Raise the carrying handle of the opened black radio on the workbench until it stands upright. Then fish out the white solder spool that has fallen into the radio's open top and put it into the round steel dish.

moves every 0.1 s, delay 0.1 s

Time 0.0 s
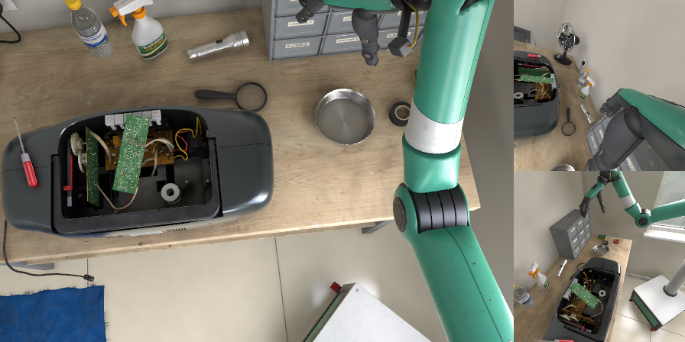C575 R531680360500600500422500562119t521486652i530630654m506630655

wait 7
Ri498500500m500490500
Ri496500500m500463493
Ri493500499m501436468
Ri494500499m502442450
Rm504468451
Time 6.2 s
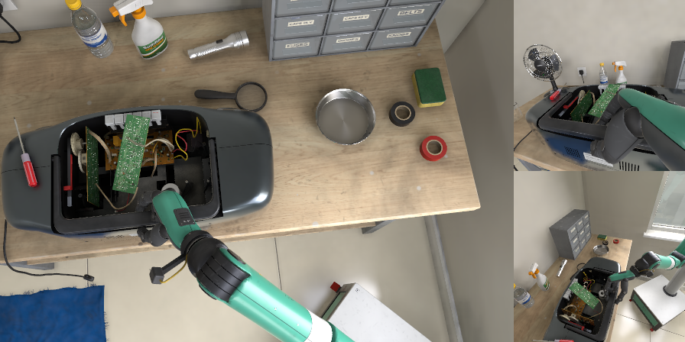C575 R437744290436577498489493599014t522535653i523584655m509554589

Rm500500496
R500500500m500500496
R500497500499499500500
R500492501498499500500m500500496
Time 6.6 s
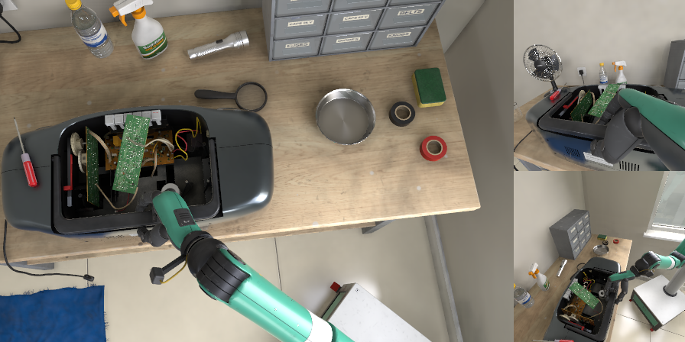C575 R437744290436577498489493599014t522535653i523584655m509554584

R500485502497500500500t500510497i502487497
R500480502496500499500t500509497i502486496m500501497
R499479503497500500500
R499483504t500508498i502489497
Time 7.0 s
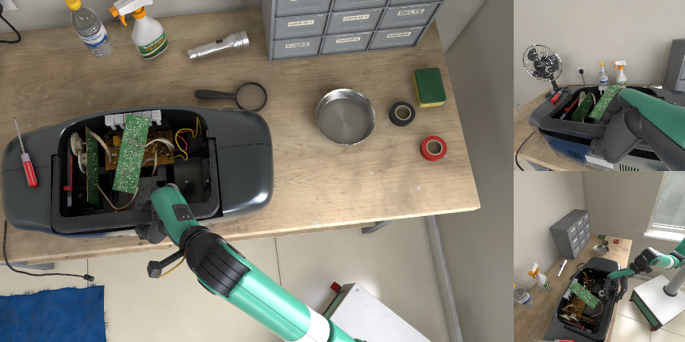C575 R437739290436577494488498599012t523537652i523583655m509555580

R500488502504500500500t500503500i501496500m500500501
R500493500508500501500t500500501i500501500m500499501
R500497499507500501500t500499500i500501500
Ri500502499
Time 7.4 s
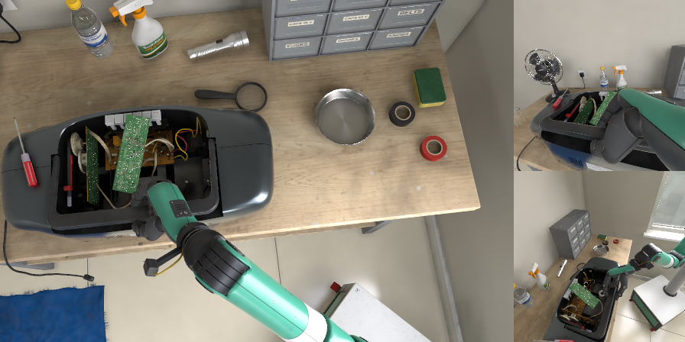C575 R437734291436577497488494599015t522535653i523585655m509555580

Rt500499499
Rt500494500i499505500m500500502
Rt500492500i499505500m500499507
Rt499494500i499503500m500500507
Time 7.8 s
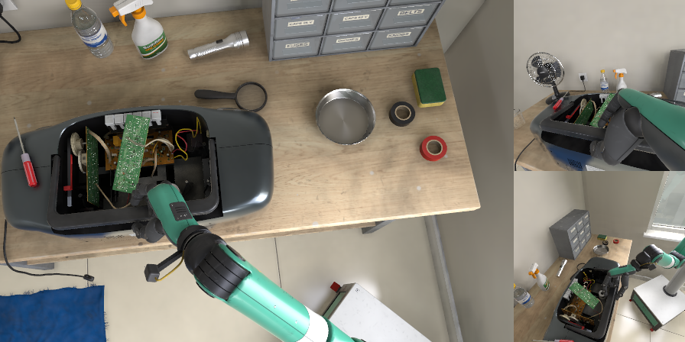C575 R437734291435576499488491599019t522532653i522588654m509555581

R500500500501500500500t499497500m500500508
R500503498507500499500m500500506
R500505497514501498500
R499506500517501497500
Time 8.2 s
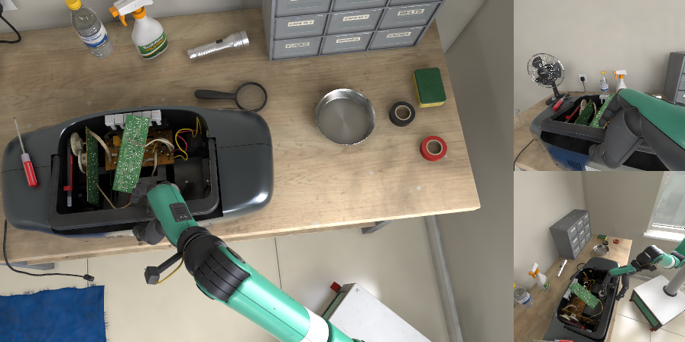C575 R437734291436577503488487598026t521526653i522591654m509554591

R498503505517501497500m500501501
R497493510517502497500
R497480513516502496500
R496466517514501494500
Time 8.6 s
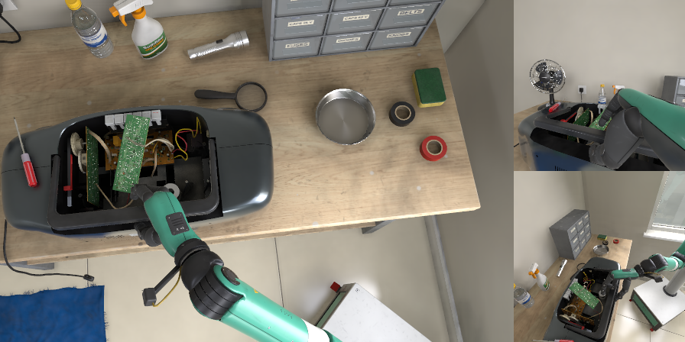C575 R436734294440576524489462592027t521525653i522591654m509554592

R495457519512499493500
R494456522510497492500
R493460526509496492500
R493465531509495492500t501503500
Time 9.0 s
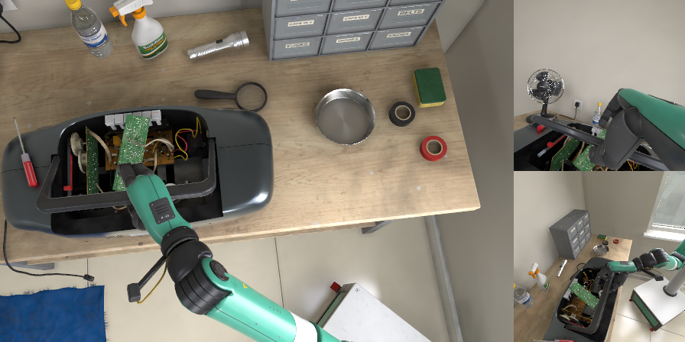C575 R434718303448576538483447583029t521524653i522591654m509555592

R493469534510494492500
R492475538509494493500
R493481538508493495500
R495488531506493496500t501503500
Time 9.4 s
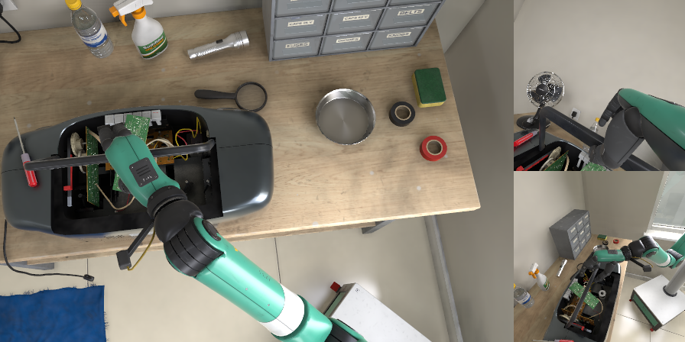C575 R431704318454577544469439573028t521525653i522591654m509555593

R496494521505494497500
R498498510503496499500
hold
Rt499501500
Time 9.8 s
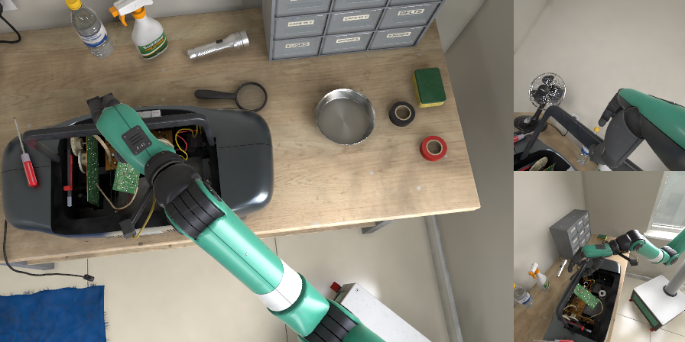C575 R429700328454576546459436565026t522527653i522591654m509555593

hold
hold
R499500498t499499500
R499501490499497498500t499494500i500504500
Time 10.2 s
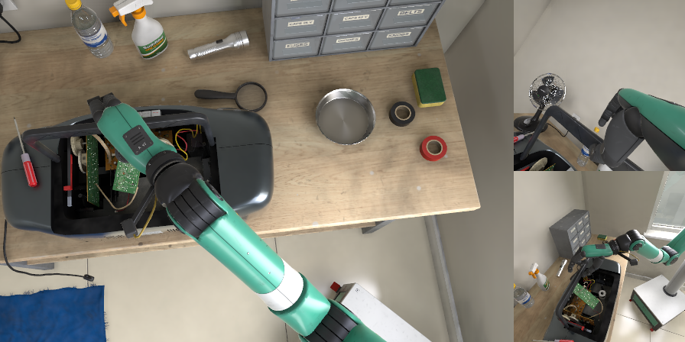C575 R429701328453576546460436565025t522527653i522591654m509555593

R500501480497494496500t499493500
R502502473495492494500t500495500
R504504471494490492500
R509507477494488491500
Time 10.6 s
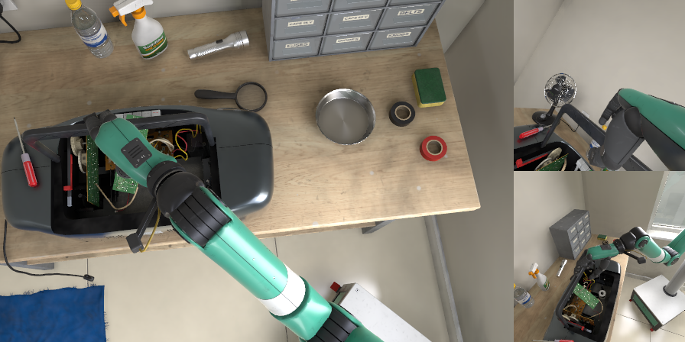C575 R430702318455581538449442563034t521521653i522595654m509555593

R515511485493487491500
R518517489493486491500
R518522490493486490500
R518529492493486490500
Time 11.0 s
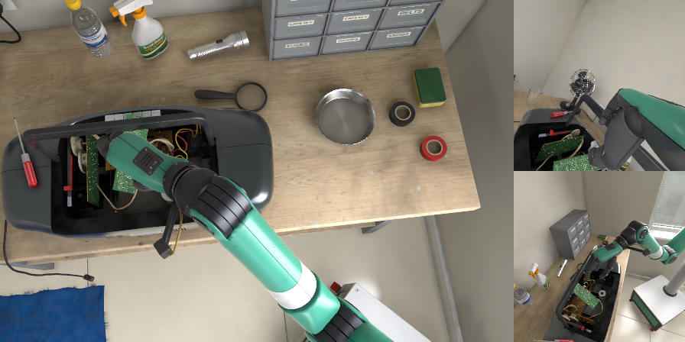C575 R436708311461589522430455556034t521521653i522595654m509555593

R518535495492487490500
R519540498492487490500
R519542501493487491500
R517538503494489493500
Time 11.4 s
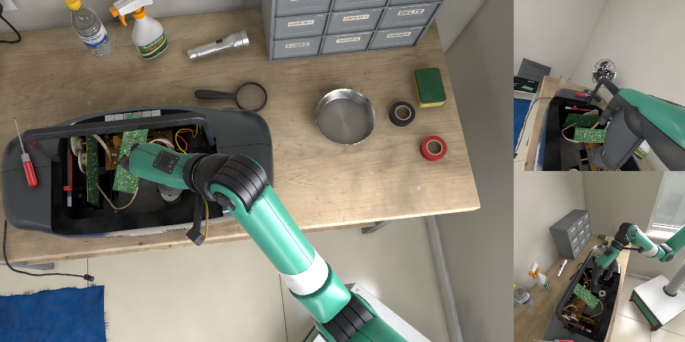C575 R445725308472596506415472544034t521521653i522595654m509555593

R513532504495492494500
R509524504497494495500
R507516504498496497500
R504507502
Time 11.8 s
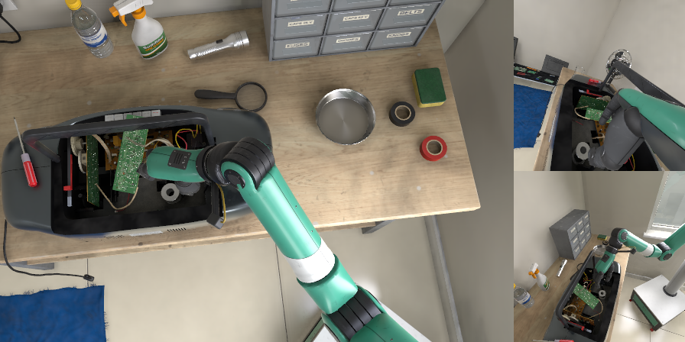C575 R450738309479598497408482535034t521521653i522595654m509555593

R501502501
hold
R500500500
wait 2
R499511501
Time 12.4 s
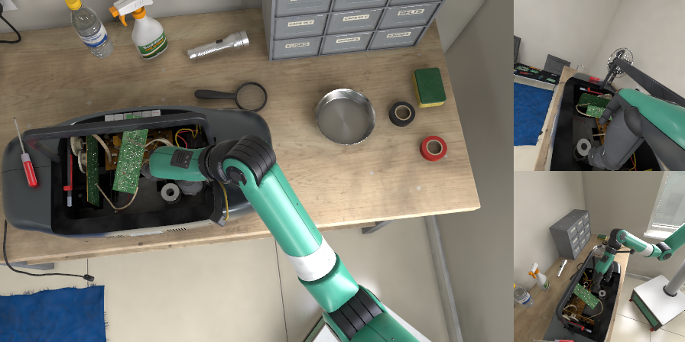C575 R451739309480598497408482534034t521521653i522595654m509555593

R498524502
R496533501
R494536500500500500500
R493535499
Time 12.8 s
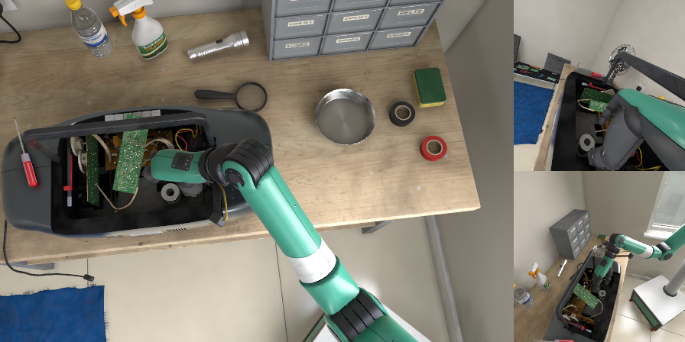C575 R450748310480598496408482534034t521521653i522595654m509555593

R494530499t500504500i500498500
R495524499t500510500i500492500
R497517499t500513500i501489500
R498509499t499500500i501489500
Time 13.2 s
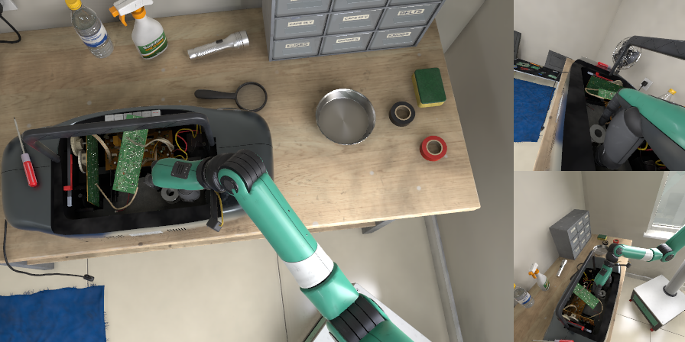C575 R447762310480598496408483534030t522523653i522592654m509555593

Rt499502499i500499500
Rt499506499i500500499m500500499
Rt500512498i501496498m500499496
R499501501t500517498i501490498
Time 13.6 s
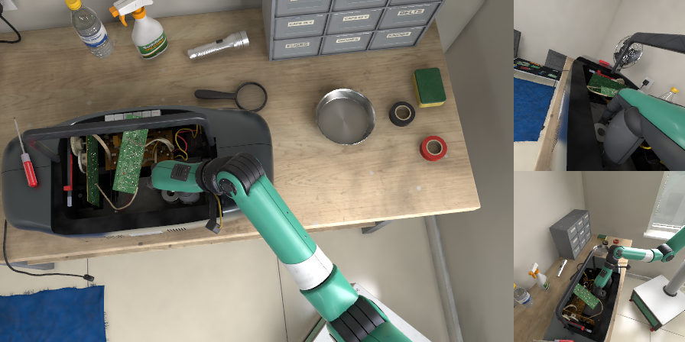C575 R447763309481598496408483534027t522523653i523585654m509555592

R499501501t500516497m500500496
Ri501495499m500500496
Rm500500496
Rm500500496
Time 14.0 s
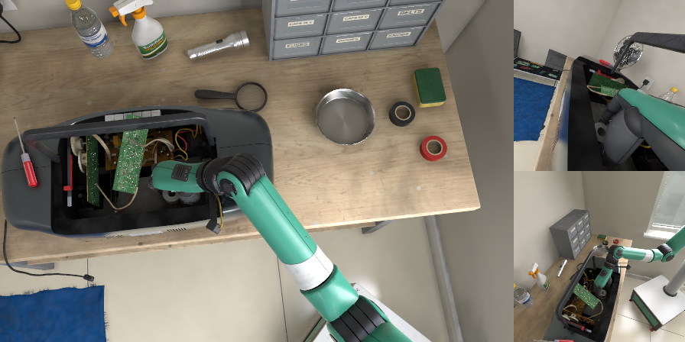C575 R447763309481598496408483534022t523525653i523579653m509554587

Ri500497499m500500496
Rm500500496
Rm500500497
R500493502m500501497
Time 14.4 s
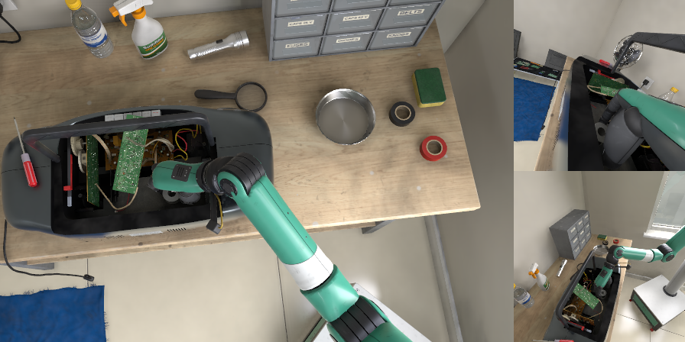C575 R447763309481598496408483534022t523525653i524579653m509554582

R502483502
R504471503t499516497i500494499m500501499
R506464502t499509499i501492499
R508460501t500507499
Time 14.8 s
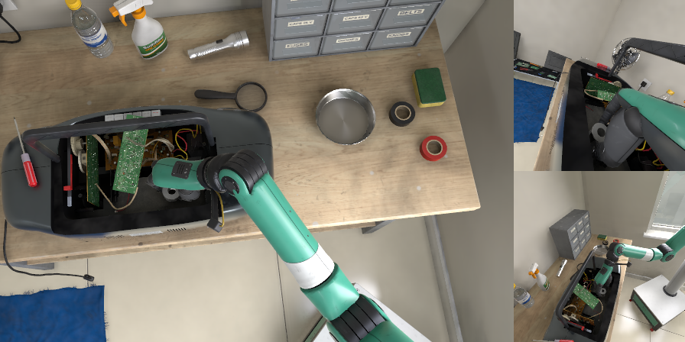C575 R448757310480598496408482534015t522533652i523580653m509555579

R508460502t501507499i501490498
R507464502t501508499
R506471501t501511498i501489497
R503482501
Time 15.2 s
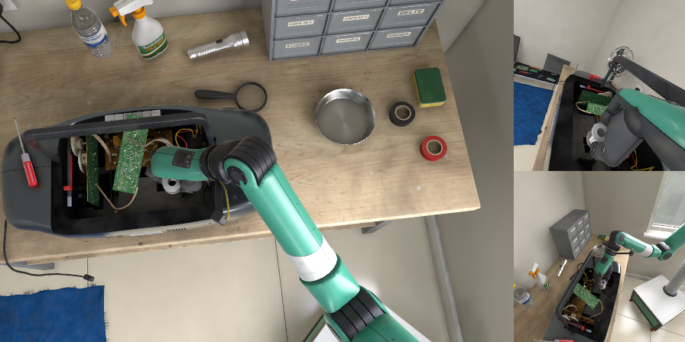C575 R452740310480598497408482534015t522532652i523579654m509555579

R501493501
hold
hold
R512494500501501503500
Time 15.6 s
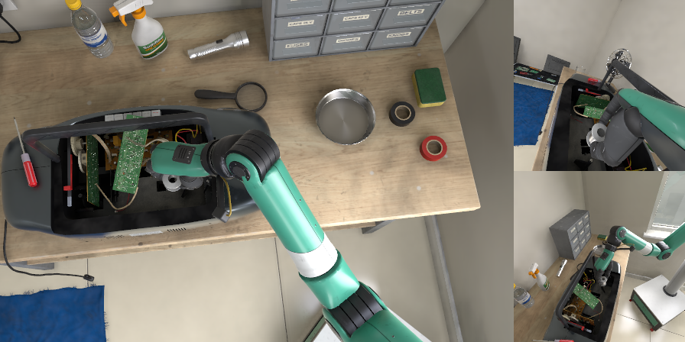C575 R452736311480598496408482534015t522532652i523579654m509555579

R526488499503503507500
R538486498504505511500
R543487497505506513500
R545487496507505514500
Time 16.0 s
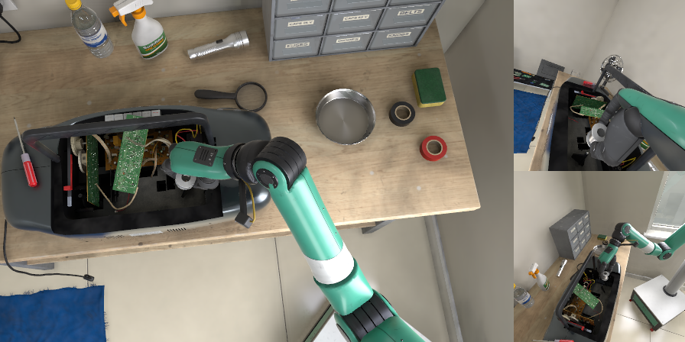C575 R462732310470595502412472537015t522532652i523579654m509555579

R545488495507505514500
R547490497507505514500
R548492500507506514500t502511498i502488497
R547495508505507511500
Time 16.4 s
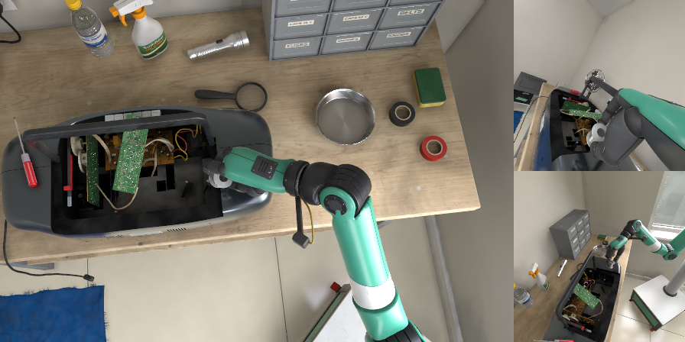C575 R482726309451586515423449540015t522532652i523579654m509555579

R545498517503507506500
R542502526502507503500
R539505531501507501500
R537507533500506500500
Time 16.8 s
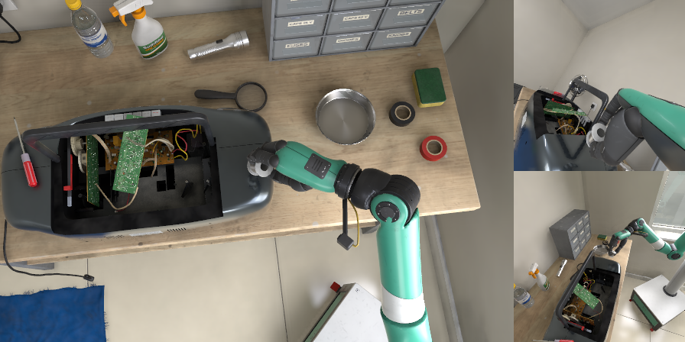C575 R501724316443578526435438544015t523532653i524579654m509555579

R537508533500506500500
R537509533501507500500
R536511532500507499500
R535514532497508498500
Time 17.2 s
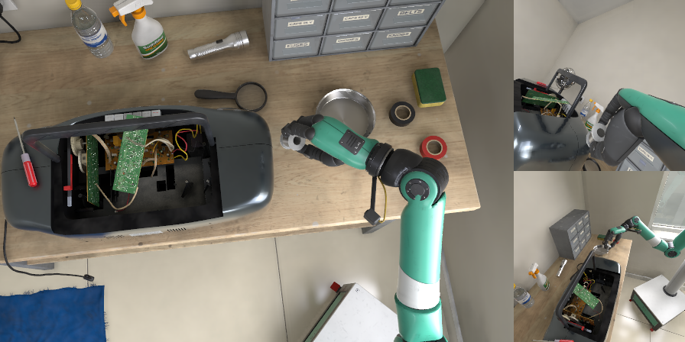C575 R518728331445578531440437549015t523532653i524579654m509555579

R533518531495508496500
R531524528492507492500
R528527526490507490500
R525528524489506489500
